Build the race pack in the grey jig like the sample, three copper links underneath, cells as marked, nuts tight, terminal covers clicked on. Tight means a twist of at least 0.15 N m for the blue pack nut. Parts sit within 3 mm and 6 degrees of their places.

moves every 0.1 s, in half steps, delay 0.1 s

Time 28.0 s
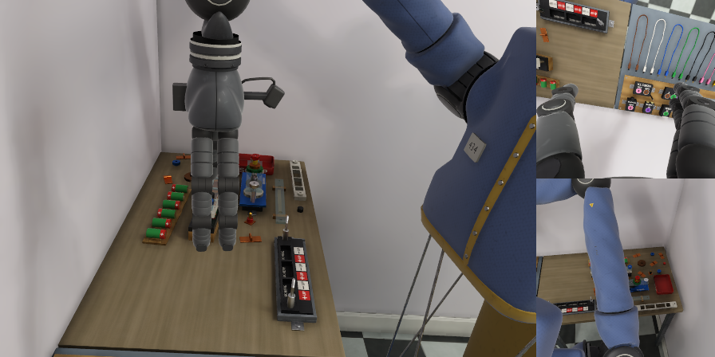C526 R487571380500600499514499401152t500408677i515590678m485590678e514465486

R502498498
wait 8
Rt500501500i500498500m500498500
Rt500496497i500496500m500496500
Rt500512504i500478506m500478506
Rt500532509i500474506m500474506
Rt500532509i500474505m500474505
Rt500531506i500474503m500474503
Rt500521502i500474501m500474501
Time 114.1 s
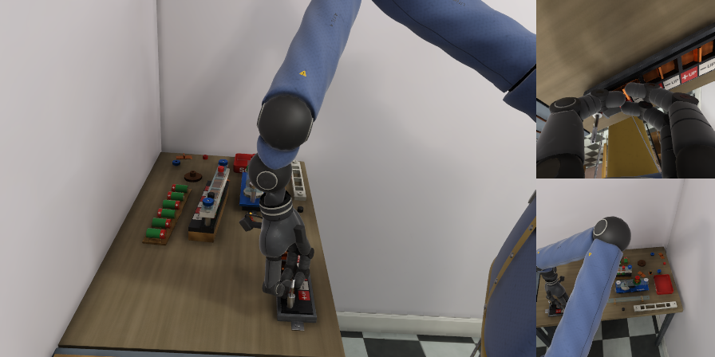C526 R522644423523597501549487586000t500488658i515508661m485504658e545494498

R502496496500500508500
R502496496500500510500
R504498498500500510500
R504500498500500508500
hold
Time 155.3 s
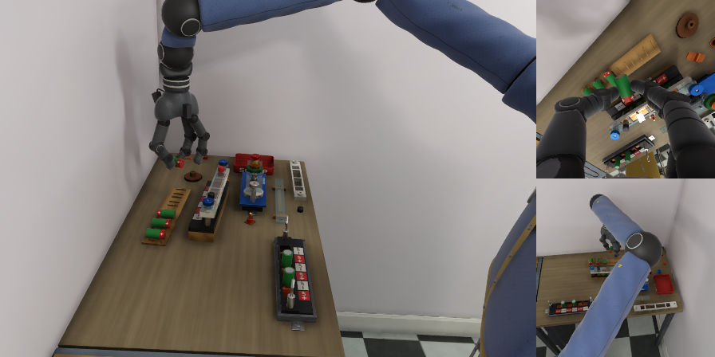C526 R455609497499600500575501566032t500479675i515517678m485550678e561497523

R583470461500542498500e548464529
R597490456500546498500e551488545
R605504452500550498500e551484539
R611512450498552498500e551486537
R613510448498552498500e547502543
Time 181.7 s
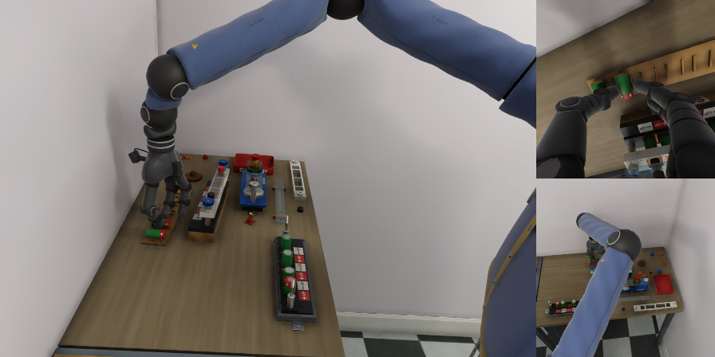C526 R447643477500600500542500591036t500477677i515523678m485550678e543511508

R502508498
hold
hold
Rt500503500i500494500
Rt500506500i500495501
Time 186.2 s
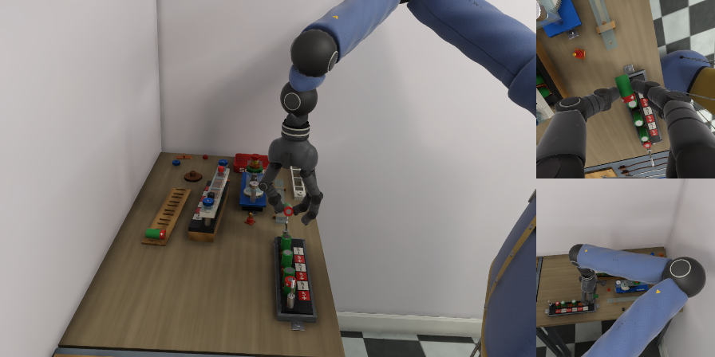C526 R521627470500600500593500463031t500480675i515517678m485550678e585502547

R500516496
R500512492
R500508492
R500502492e498500498
hold
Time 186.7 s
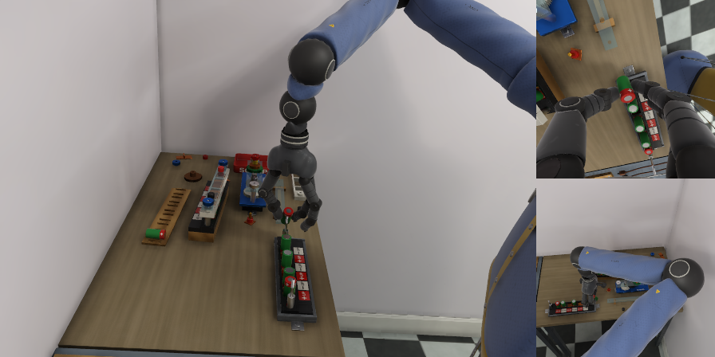C526 R521631469500600500593500464031t500480675i515517678m485550678e583503546

R500484500
R502468504
R502444502
R500422496
R500414486496502500500e530456496
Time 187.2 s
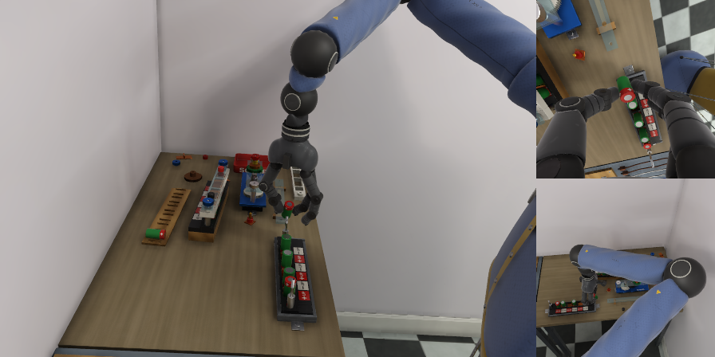C526 R520622470500600500593500464031t500480675i515517678m485550678e588497546

R500422476492502498500
R501438466488500496500
R499458456486500496500
R499480444486500496500
R501498434484500494500e482522502
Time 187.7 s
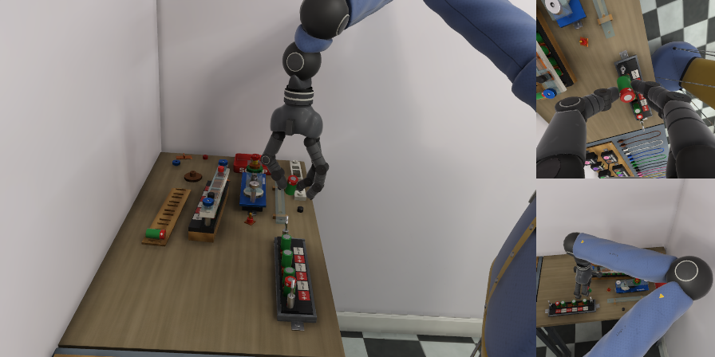C526 R520605461502599490593495463031t500480675i515517678m485550678e590493545

R501518424480502494500e474538504
R501534418478502496500e470554508
R503548422482500496500
R503554432488500498500
R501560448e460572503
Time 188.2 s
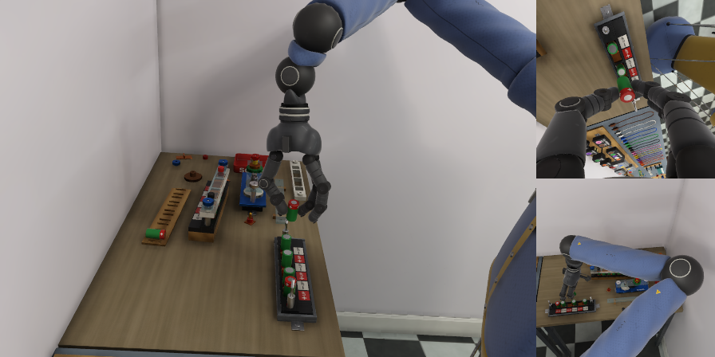C526 R521612442507597476592485464031t500480675i515517678m485550678e582501545

R503562466496500500500e466570503
R502552482e480548504
R502534492
R502514496
R502502498
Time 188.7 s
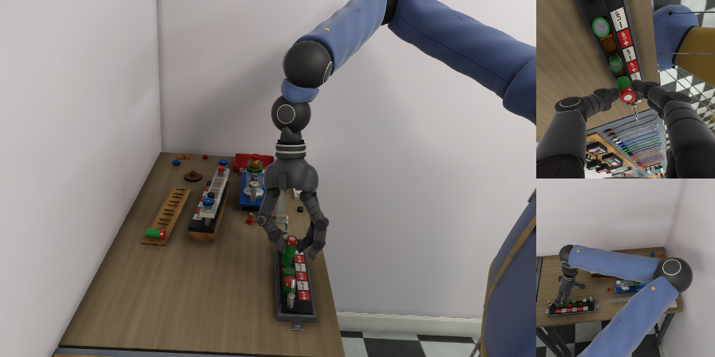C526 R521628434507596472592483465031t500480675i515517678m485550678e574515544

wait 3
R500498498
hold
hold
R500500498496500500500
R498502500490500500500
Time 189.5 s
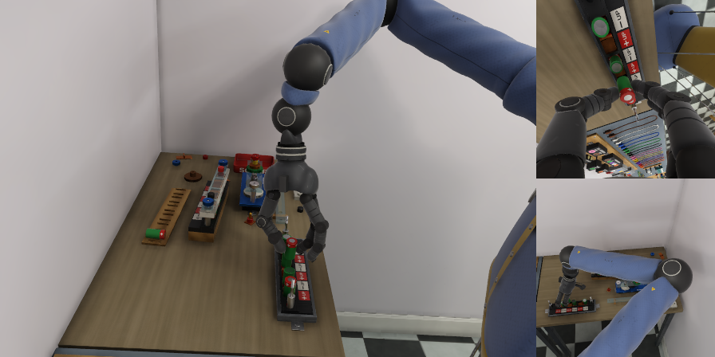C526 R521628434507595471592482465031t500480675i515517678m485550678e575516545

R498506502484500500500
R500508502482500500500
R502508500486500500500
R500508496
R500508496
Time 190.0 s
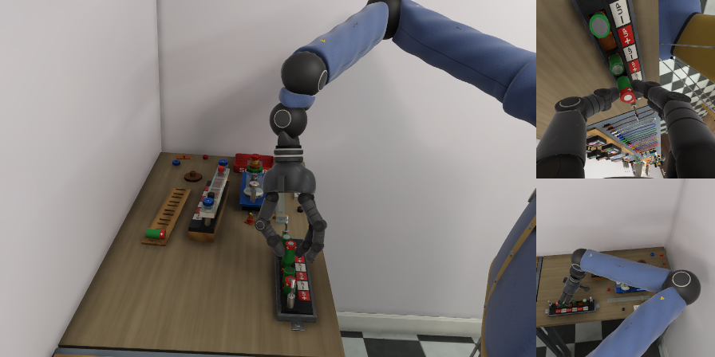C526 R520630435507591460592478468031t500480675i515517678m485550678e580524552

R502508496
R502508498
R502510498
R500510498
R500508498
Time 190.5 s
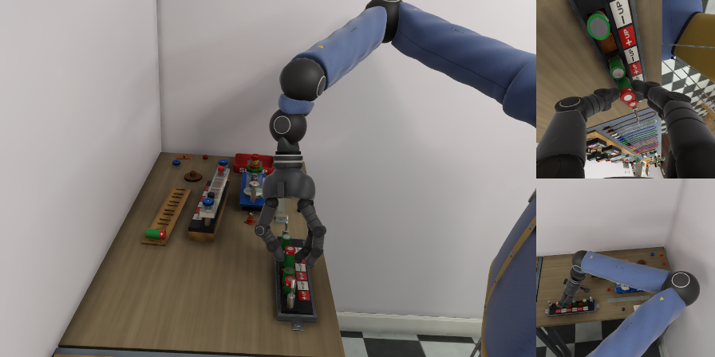C526 R520634435507591460592478467031t500480675i515517678m485550678e580527552

R500508498
R502508498
R502508498
R500510498
R500510498
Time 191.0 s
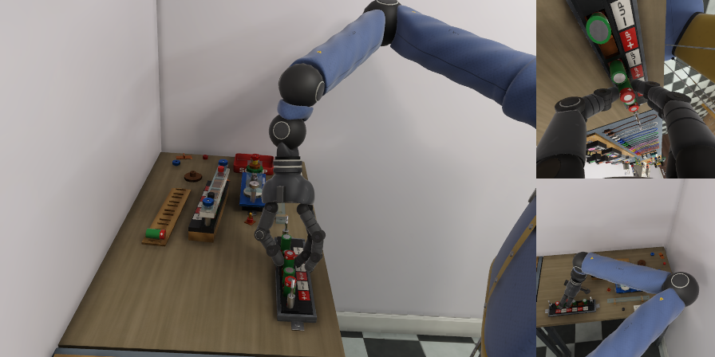C526 R520637435507591460592478468031t500480675i515517678m485550678e579529552

R500508498
R500508498
R502508496e500504500
R502506496e500502500
R500500498e502502502
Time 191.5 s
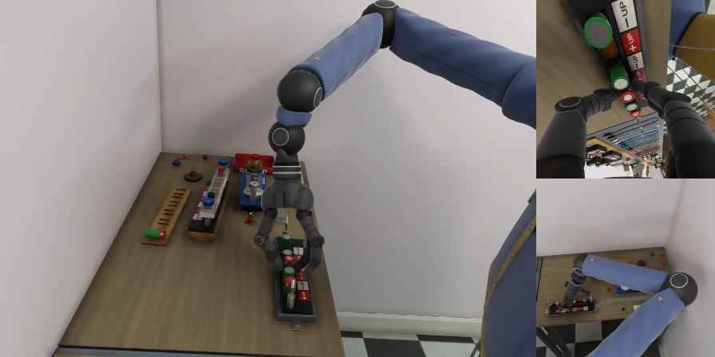C526 R520639435507591460592478468031t500480675i515517678m485550678e578530552

hold
hold
hold
Rt500496503i500506500
Rt500497503i500505499
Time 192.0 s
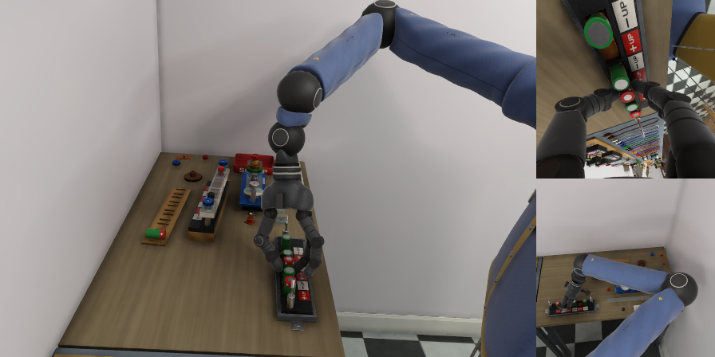C526 R520640435507591460592478467032t500479676i515518678m485550678e578530552

Rt500497503i500505499
Rt500499501i500503500
Rt500501499i500501501
hold
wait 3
R500484498
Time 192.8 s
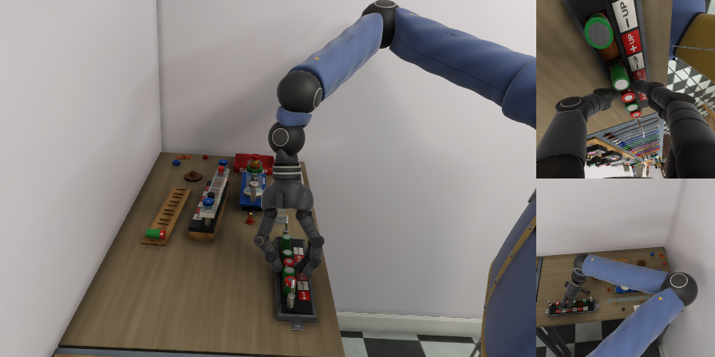C526 R520639435507591460592478467036t500478677i515523678m485550678e578530552

R500468498
R494448500502494502500
R482436504504486506500
R456430515506474512500e494434476
R430432527508460516500
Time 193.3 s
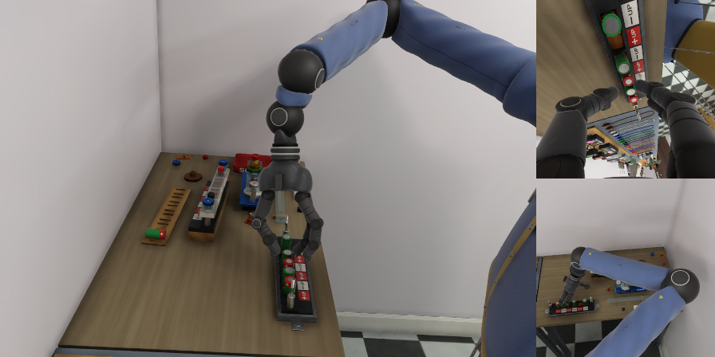C526 R515626437507593463596484477036t500478677i515523678m485550678e579518549

R411438535512450520500
R403446538514444522500e467424441
R401448538516438522500e463420431
R401450538516436520500e461424423
R403452536516436518500
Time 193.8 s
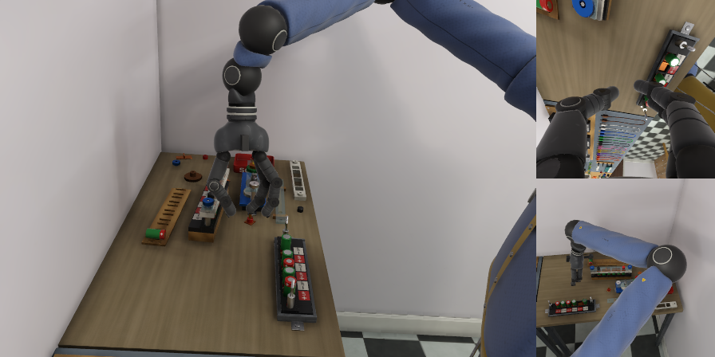C526 R492612447505597475597501525036t500478677i515523678m485550678e572501537

R403452538518436516500
R405454538518438514500
R407460534516442512500
R415478533514450510500e459466417
R425498531514460506500
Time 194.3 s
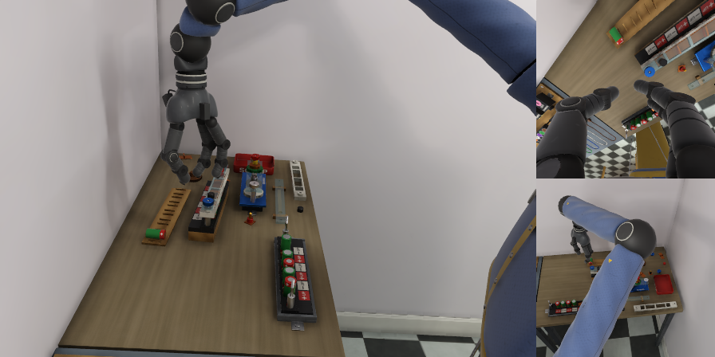C526 R463600460502600492563505578036t500478677i515523678m485550678e560482509

R440524525512466506500
R452550519510470504500
R468578511506480504500
R482598504504488502500
R496604502
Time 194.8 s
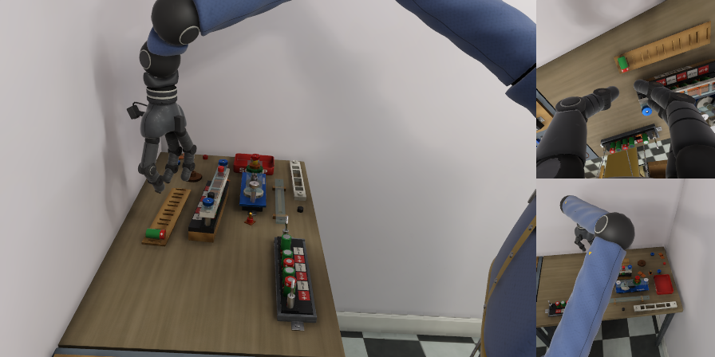C526 R451616465501600499543500590036t500478677i515522678m485550678e549489500

R502594496
R504568496
R502540498
R502516498
hold
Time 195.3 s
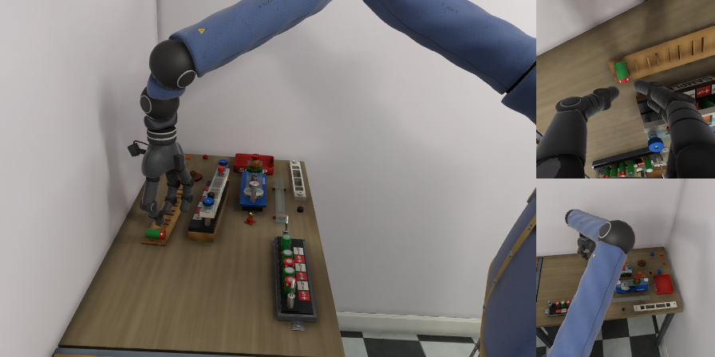C526 R451632465501600500542500591036t500478677i515522678m485550678e545499502

hold
hold
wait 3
R490498498
R480500498500498502500
R480516496
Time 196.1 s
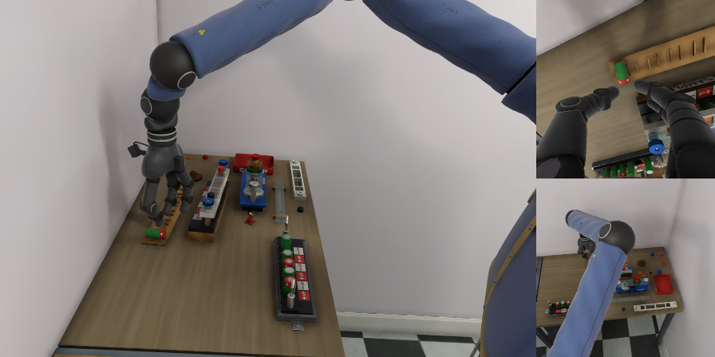C526 R449632465500600500542500591036t500478677i515522678m485550678e544500501

R486532498e480540496
R492542498e482556510
R498544498e484552510
R502536498e488536504
R502520496e492522500
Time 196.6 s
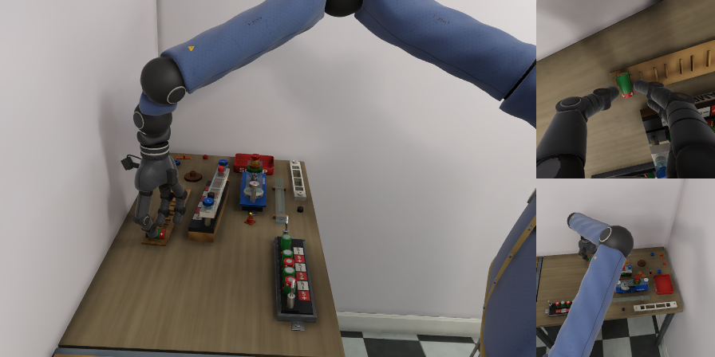C526 R447643465500600500542500591036t500478677i515522678m485550678e540510502

R502506496e494514500
Ri500501500
Ri500502500
R500500500
Rt500504500i500498500
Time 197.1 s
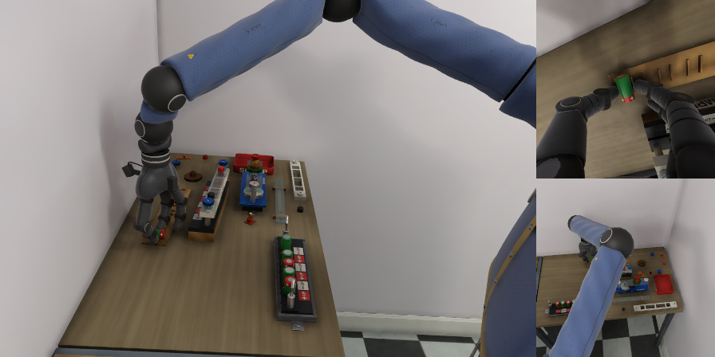C526 R447645465500600500542500591036t500478677i515522678m485550678e540510502

Ri500495501
Rt500506499
Rt500509498i500495501
Rt500512497i500494501
Rt500514496i500493500
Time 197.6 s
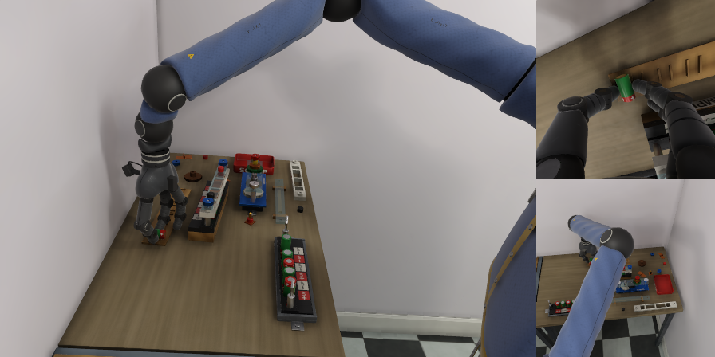C526 R447644465500600500542500591033t500479678i515520679m485550678e540510502

Rt500515494i500491498
R502504498500500500500t500512494i500490497
Rt500509494
Rt500507495i500491497
Rt500504497
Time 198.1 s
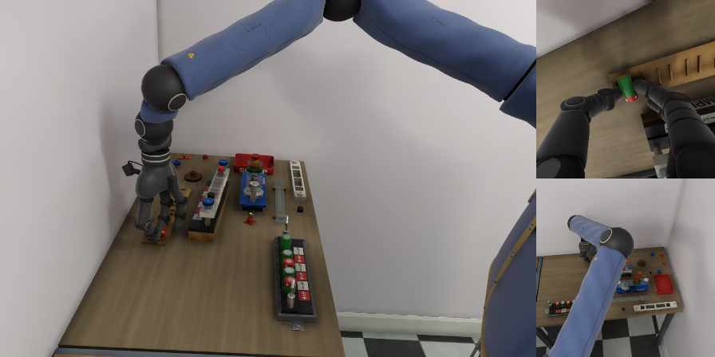C526 R447644465499600500542500591028t500484675i515521680m485550678e540510502

Rt500502499
Rt500501501i500491498
R500500496
R500494496
R500486496t500501501
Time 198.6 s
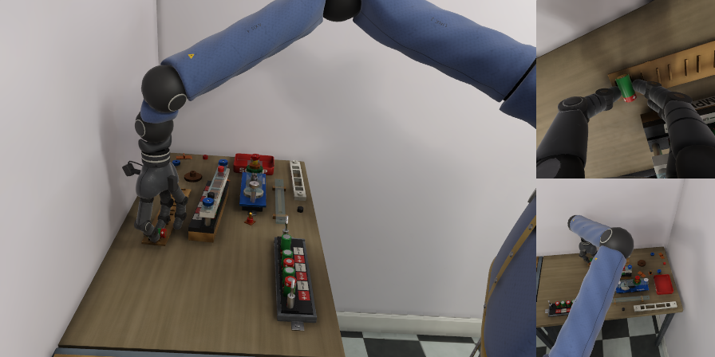C526 R447644465500600500542500591031t500481677i515519680m485550678e540510502

R502468496500504500500
R502446498500510500500t500503500
R502420498500518500500t500506498i500493498
R502404498500528500500t500508496
R508394498500536500500t500509495i500492497
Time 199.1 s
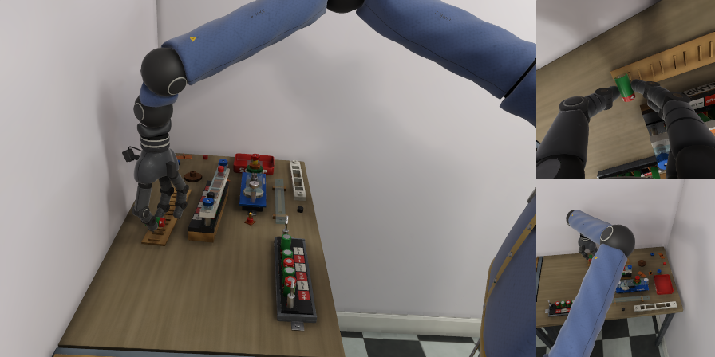C526 R447631465499600500551500586031t500480678i515518680m485550678e544502503

R520396498500538498500
R536408501500538498500
R552426501500538500500
R572446501500540500500
R588464503500542498500e549480551
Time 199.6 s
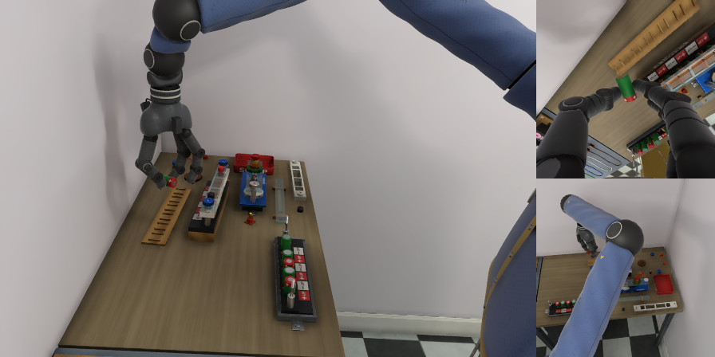C526 R456606466499600500579501562030t500483676i515520680m485550678e556491512

R602480504500548498500e553492561
R612494502500552498500e559488561
R620502504500554498500e563480553
R622504504500554498500e565490557
R624508504500552496500e563508563
